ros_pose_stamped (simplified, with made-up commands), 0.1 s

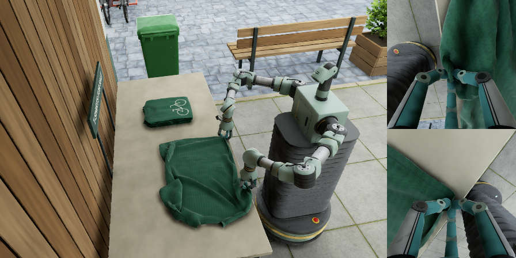R 502 -180 816, 2 0 -100, -100 -1 -2, 0, tips 0 -10 143, 4 4 141, -7 4 142. L 486 239 822, 2 1 -100, 91 42 2, 2, tips 0 11 144, 7 -4 143, -7 -4 143. Base. Camera 886 1187 2117, -9 -75 -65, -99 16 -4
right_pose: {position: {x: 0.5017, y: -0.1802, z: 0.8163}, orientation: {x: -0.709, y: 0.705, z: -0.007, w: 0.006}}
right_gripper: {position: 0.0000}
right_thumb: {thumb_x: 0.0000, thumb_y: -0.0104, thumb_z: 0.1431}
right_index: {index_x: 0.0041, index_y: 0.0044, index_z: 0.1411}
right_middle: {middle_x: -0.0066, middle_y: 0.0038, middle_z: 0.1417}
left_pose: {position: {x: 0.4864, y: 0.2395, z: 0.8217}, orientation: {x: 0.539, y: 0.842, z: 0.009, w: 0.006}}
left_gripper: {position: 0.0022}
left_thumb: {thumb_x: 0.0000, thumb_y: 0.0106, thumb_z: 0.1435}
left_index: {index_x: 0.0071, index_y: -0.0039, index_z: 0.1425}
left_middle: {middle_x: -0.0074, middle_y: -0.0042, middle_z: 0.1427}
base: {forward: 0.0000, left: 0.0000, turn_left: 0.000}

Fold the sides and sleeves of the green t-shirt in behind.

right_pose: {position: {x: 0.4995, y: -0.1853, z: 0.8200}, orientation: {x: -0.709, y: 0.705, z: -0.010, w: 0.009}}
right_gripper: {position: 0.0144}
right_thumb: {thumb_x: 0.0000, thumb_y: 0.0084, thumb_z: 0.1317}
right_index: {index_x: -0.0160, index_y: -0.0095, index_z: 0.1231}
right_middle: {middle_x: 0.0163, middle_y: -0.0091, middle_z: 0.1235}
left_pose: {position: {x: 0.4816, y: 0.2421, z: 0.8324}, orientation: {x: 0.550, y: 0.835, z: 0.011, w: 0.010}}
left_gripper: {position: 0.0165}
left_thumb: {thumb_x: 0.0000, thumb_y: -0.0091, thumb_z: 0.1314}
left_index: {index_x: -0.0179, index_y: 0.0100, index_z: 0.1225}
left_middle: {middle_x: 0.0164, middle_y: 0.0099, middle_z: 0.1235}
